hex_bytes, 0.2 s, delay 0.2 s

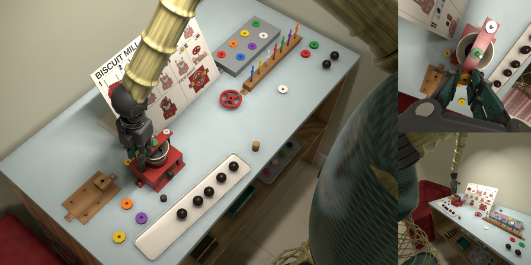R -164 1104 689, 0 100 -1, 86 -1 -51, 23. Base. Camera 2062, 0 83 56, 100 0 0

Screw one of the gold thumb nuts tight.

7FA80180D7FD805357ACC800800800
